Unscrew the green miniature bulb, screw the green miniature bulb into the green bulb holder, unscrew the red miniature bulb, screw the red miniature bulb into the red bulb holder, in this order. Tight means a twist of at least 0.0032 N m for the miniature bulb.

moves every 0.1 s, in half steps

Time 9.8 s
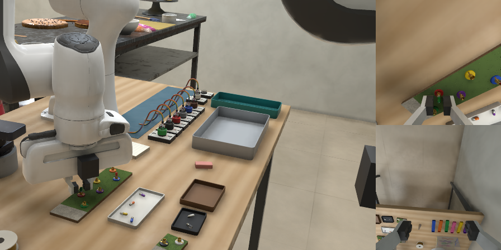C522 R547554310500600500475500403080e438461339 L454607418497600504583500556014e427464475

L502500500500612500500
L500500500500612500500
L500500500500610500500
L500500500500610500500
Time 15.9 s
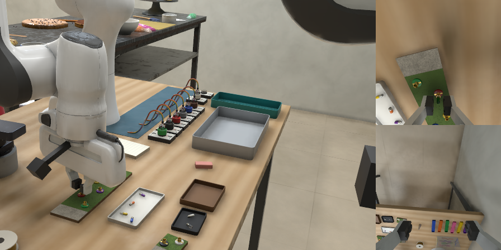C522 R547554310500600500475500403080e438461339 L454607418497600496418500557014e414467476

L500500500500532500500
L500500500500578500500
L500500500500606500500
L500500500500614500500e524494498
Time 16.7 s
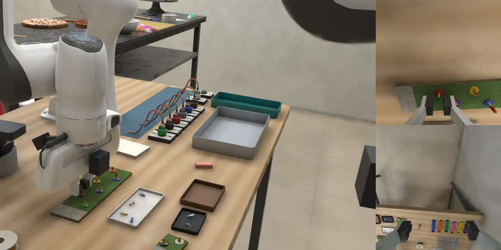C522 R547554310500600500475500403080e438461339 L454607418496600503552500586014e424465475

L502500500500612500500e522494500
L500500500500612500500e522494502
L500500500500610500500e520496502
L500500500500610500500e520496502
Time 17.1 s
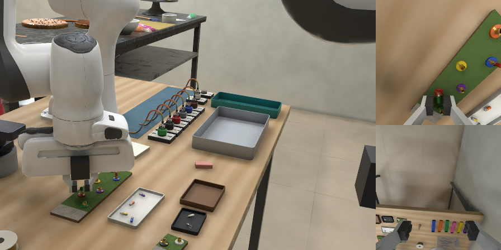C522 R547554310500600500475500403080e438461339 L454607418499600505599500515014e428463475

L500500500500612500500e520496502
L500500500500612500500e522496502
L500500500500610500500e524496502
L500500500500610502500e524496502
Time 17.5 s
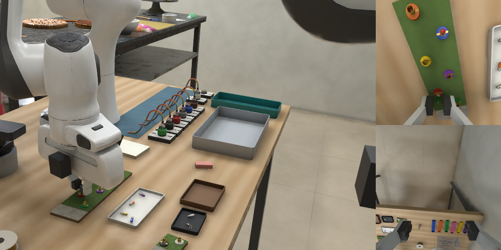C522 R547554310500600500475500403080e438461339 L454607418503600504581500442014e433463476

L500500500500612502500
L500500502500612500500
L500500500498610500500
L500500500498610502500
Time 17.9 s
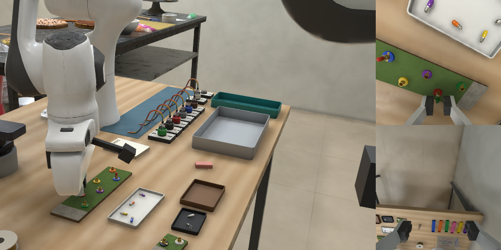C522 R547554310500600500475500403080e438461339 L454607418505600500507500400014e439462476

L502500500500612502500
L502500500500612500500e532500505
L500500500500610500500e532500505
L500500500500610502500e540502507
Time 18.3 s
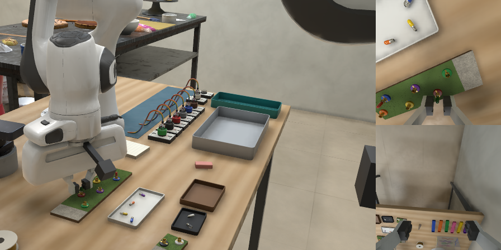C522 R547554310500600500475500403080e438461339 L454607418504600496421500439014e447462477

L502500500500610502500
L500500500500612500500
L500500500500582500500
L502500500500534502500
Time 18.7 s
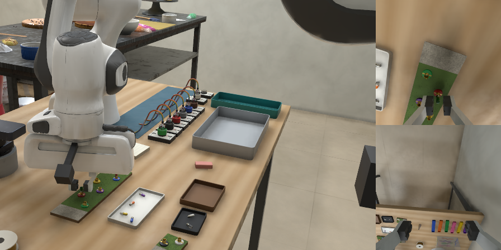C522 R547554310500600500475500403080e438461339 L454607418500600495400500505014e455462479

hold
hold
L500502500500496500495
hold
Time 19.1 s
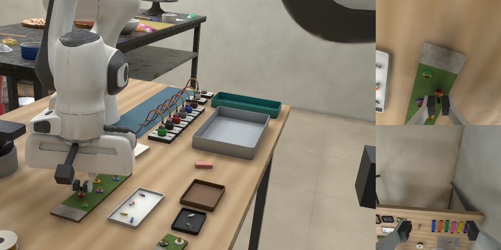C522 R547554310500600500475500403080e438461339 L454607418500600495400500504008e456462479

L500500500500500500497
hold
L500500500500500500497
hold
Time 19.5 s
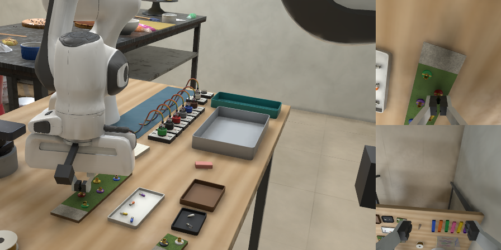C522 R547554310500600500475500403080e438461339 L454607418500600495400500505004e456462479

hold
L500500500502470500504
L500500500502422500500
L500500500500394500500
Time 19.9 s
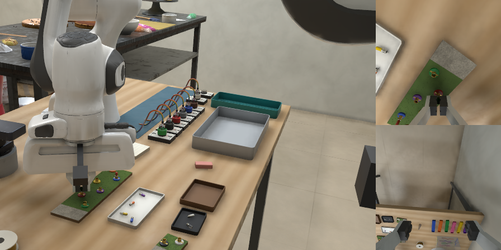C522 R547554310500600500475500403080e438461339 L454607418501600496406500466004e454462478

L500500500500388498500e450496491
L500500500500388498500e450498493
L498500500500388498500e456498493
L500500500500388500500e460500495
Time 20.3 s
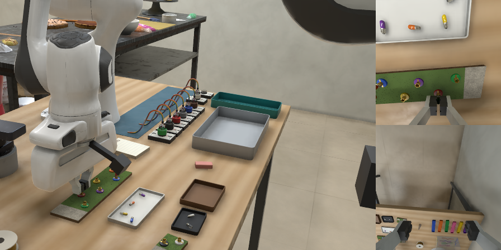C522 R547554310500600500475500403080e438461338 L454607418504600499467500406004e444462477

L500500500500390500500
L500500500500390498500
L498500500500388498500
L498500500500388500500
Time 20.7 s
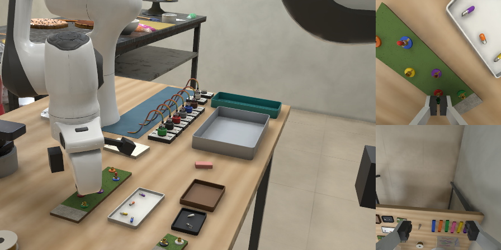C522 R547554310500600500475500403080e438461338 L454607418504600502552500415004e437462476

L500500500500388500500
L500500500502388500500e468504497
L500500500502390500500
L500500500500390498500
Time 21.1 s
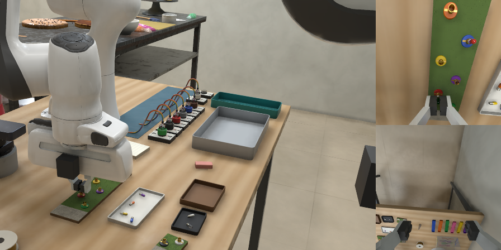C522 R547554310500600500475500403080e438461338 L454607418500600505599500485004e431463476

L500500500500388498500
L498500500500388500500
L500500500500390500500e476506500
L500500500500390500500e474506499
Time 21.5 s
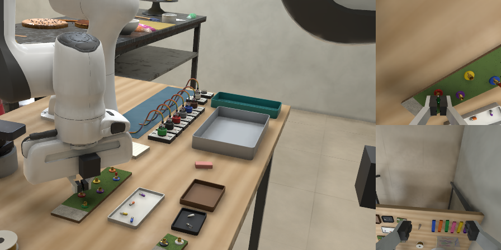C522 R547554310500600500475500403080e438461338 L454607418497600503575500567004e427464475

L500500500500388500500e476506500
L500500500500388500500e478506500
L500500500500390500500e476506500
L500500500500390500500e476506502
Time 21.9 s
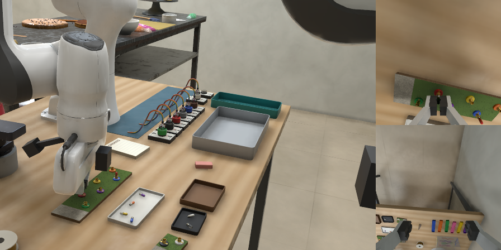C522 R547554310500600500475500403080e438461338 L454607418496600500496500600004e421465475

L500500500500388500500e474506501
L500500500500388500500e474508501
L498500498500390500500e472508501
L500500498500420500500e478506502
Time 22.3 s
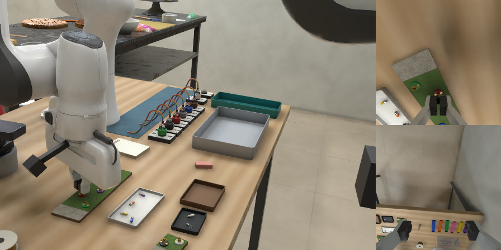C522 R547554310500600500475500403080e438461338 L454607418497600497423500563004e415467475

L500500500500466500500e490502502
Le498500500
hold
L500500500500500500510
hold
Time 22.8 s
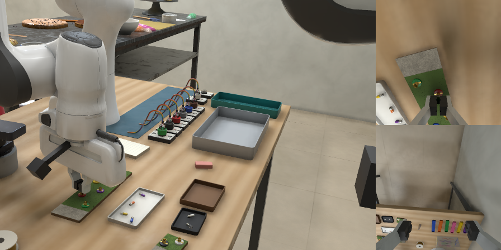C522 R547554310500600500475500403080e438461339 L454607418498600496418500557004e414467476

hold
hold
hold
L500500500500530500500
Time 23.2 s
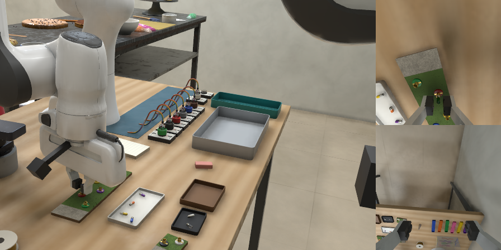C522 R547554310500600500475500403080e438461339 L454607418498600496420500560014e414467476

L500500500500578500500
L500498500500606500500e528492499
L500498500500614500500e524492498
L500500500500614500500e524494498
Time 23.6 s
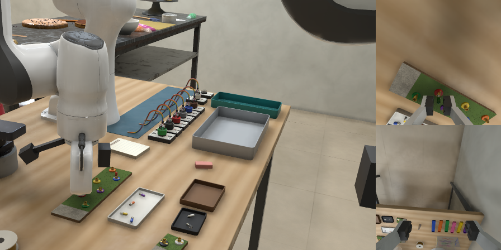C522 R547554310500600500475500403080e438461339 L454607418496600499488500599014e419465475

L502500500500612500500e524494498
L500500500500612500500e524494500
L500500500500612500500e522494500
L500500500500612500500e520496500
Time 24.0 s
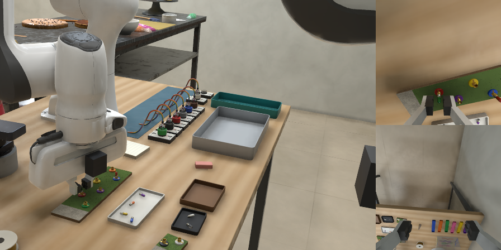C522 R547554310500600500475500403080e438461339 L454607418497600503569500572014e425464475

L500500502502610500500
L500500502500610500500
L500500500500612500500
L500500500500612500500
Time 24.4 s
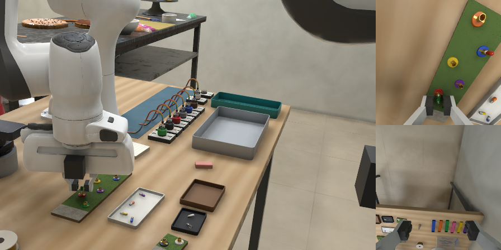C522 R547554310500600500475500403080e438461339 L454607418501600505600500493014e430463476

L500500498500610500500e518496502
L502500500500610500500e518496502
L500500500500612500500e522496502
L500500500500612502500e526496503
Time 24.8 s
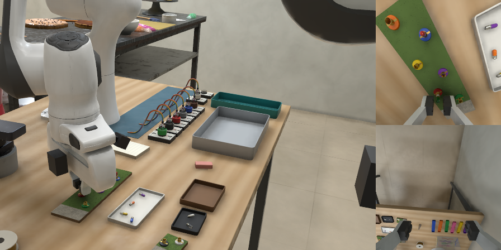C522 R547554310500600500475500403080e438461339 L454607418504600503558500418014e434462476

L500500500500610502500
L500500500498610500500
L500500500500612500500
L500500500500612500500
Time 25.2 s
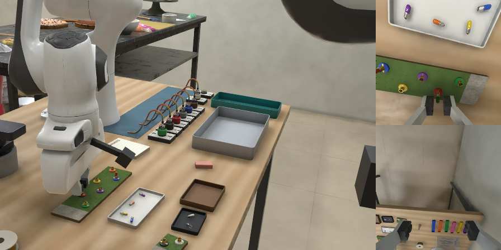C522 R547554310500600500475500403080e438461339 L454607418505600499474500403014e441462477

L502500500500610502500
L500500500500610502500e536500505
L500500500500612502500
L500500500500612500500
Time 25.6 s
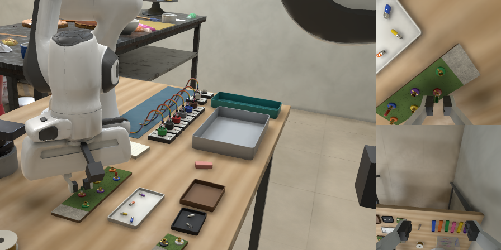C522 R547554310500600500475500403080e438461339 L454607418502600496409500458014e449462478

L502502500500610500500
L502500500500580502500
L502500500500534502500
hold
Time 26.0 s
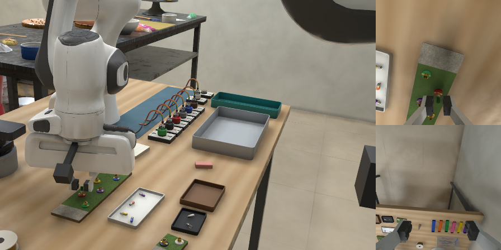C522 R547554310500600500475500403080e438461339 L454607418500600495400500506014e456462479

hold
L500500500500496500495
hold
L500500500500500500495
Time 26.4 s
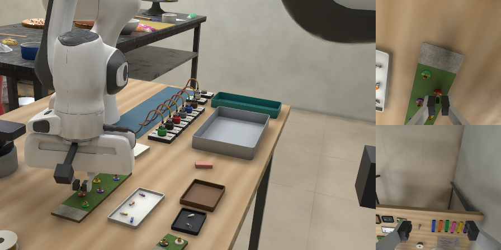C522 R547554310500600500475500403080e438461339 L454607418500600495400500505008e456462479

L502500500500500500497
hold
L500500500502500500497
hold
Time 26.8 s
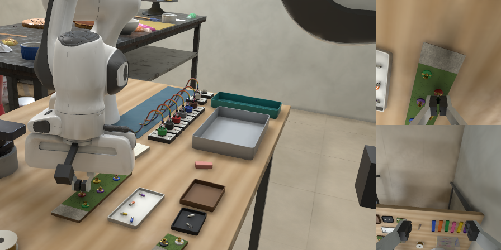C522 R547554310500600500475500403080e438461339 L454607418500600496400500505004e456462479

L500500500500500500500
L500500502500500500504
L500500500500470500500
L500500500500422500500e464498491
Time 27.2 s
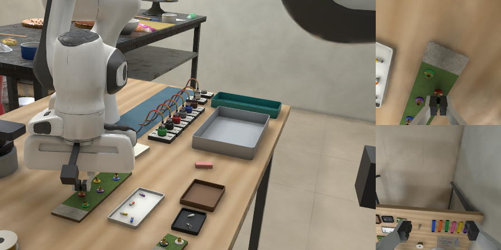C522 R547554310500600500475500403080e438461339 L454607418500600496400500495004e456462479

L500500500500394500500e452496489
L500500500500388498500
L500500500500388498500
L500500500500388498500
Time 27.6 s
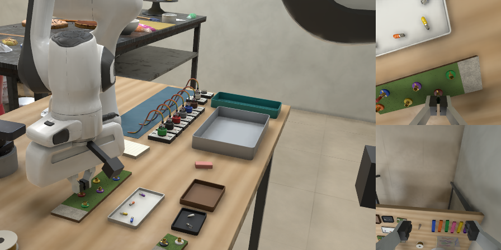C522 R547554310500600500475500403080e438461338 L454607418504600498447500415004e446461478

L500500500500388500500
L500500500500388500500e462502495
L500500500500388498500
L498500500500390498500
